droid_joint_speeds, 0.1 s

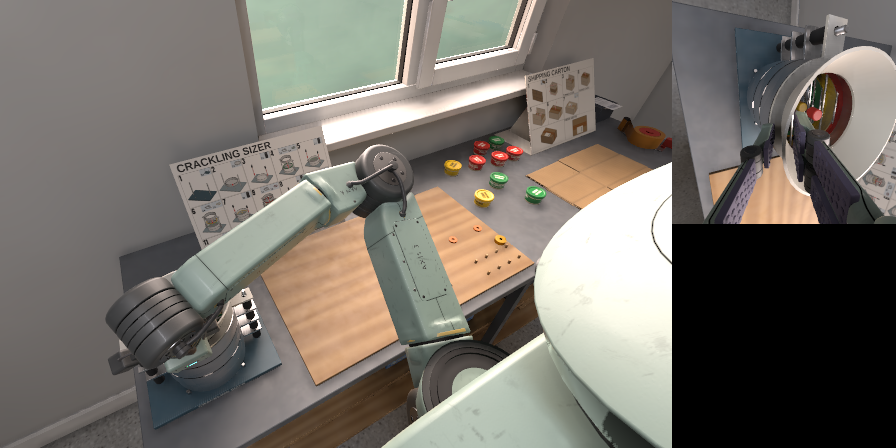R joints 17 115 -71 125 -82 99 18, 539 280 198, 43 0 -90, 90 4 43, 19. Torso joints 602. Base. Camera 180 211 736, 64 -35 -69, -48 -88 0

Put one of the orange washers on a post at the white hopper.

[-0.02, 0.00, 0.06, -0.01, 0.04, 0.06, 0.01, 0.84, 0.000, 0.000, 0.000, 0.00]
